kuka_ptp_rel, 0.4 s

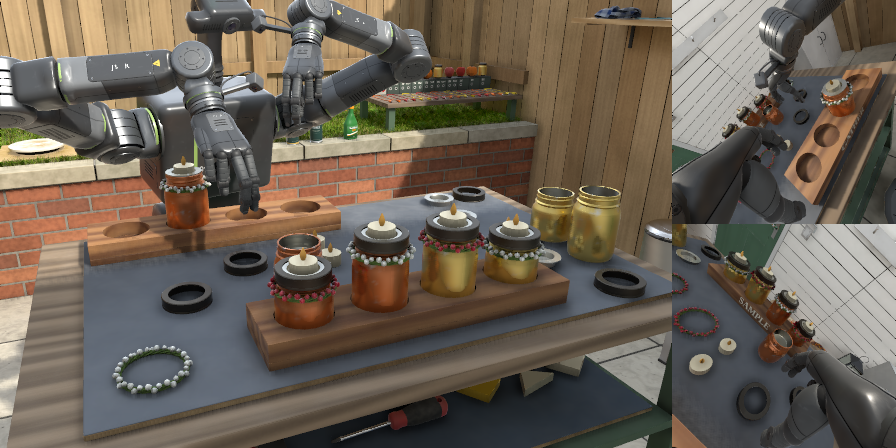R joints 137 46 -100 114 82 -82 71, 515 -166 992, 1 0 -100, 100 -5 1, 84, tips 15 -3 124, 24 97 125, 7 96 126, -10 40 66, -21 39 59. L joints 135 40 -71 121 106 -83 48, 361 53 1078, 1 -1 -100, -75 66 -1, 75, tips 15 -2 124, 24 -91 125, 6 -92 125, -10 -41 66, -21 -39 60. Torso joints 152. Base. Camera 1336 -567 1290, -75 55 -36, 59 81 0

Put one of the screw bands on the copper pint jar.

R: PTP_REL {A1 -6.35, A2 0.00, A3 -2.39, A4 1.62, A5 -7.55, A6 3.98, A7 3.39}
R: GRIP(84.1)
L: PTP_REL {A1 0.05, A2 0.02, A3 0.03, A4 0.04, A5 0.04, A6 -0.02, A7 0.04}
L: GRIP(74.4)
